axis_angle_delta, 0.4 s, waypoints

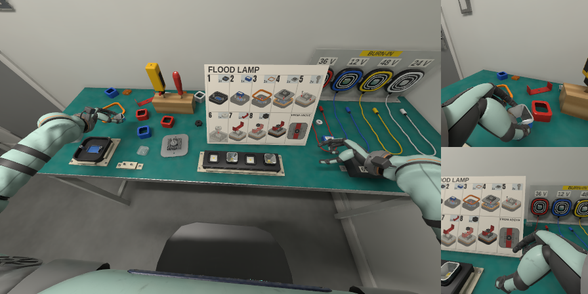R 417 -308 110, 14 68 -72, 98 -20 0, 34, tips 13 7 105, 13 71 105, 6 36 62. L 551 469 89, 49 -49 -72, -71 -70 0, 22, tips 13 -15 104, 13 -63 105, 5 -38 53. Base. Camera 145 6 533, 54 5 -84, 7 -100 -1

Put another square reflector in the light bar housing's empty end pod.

right position: 0.0 0.0 0.0; gripper: 3.4; thumb: 0.0 -0.1 0.0; index: 0.0 0.1 0.0; middle: 0.0 0.0 0.0
left position: -5.3 -13.4 0.7; rotation: -0.01 0.00 -1.00 17.0; gripper: 0.7; thumb: 0.1 -1.4 -0.3; index: 0.1 1.4 -0.3; middle: 0.0 0.0 0.0
base: 0.0 0.0 0.0
